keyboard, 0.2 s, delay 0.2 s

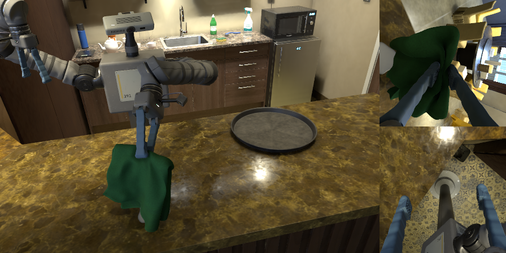R -613 356 1037, 0 100 0, -84 0 55, 124. L -141 427 593, -8 59 -80, -28 -78 -55, 12. Camera 645, -3 51 86, 100 5 0

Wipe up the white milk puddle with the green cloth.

L> f38 w3 x5
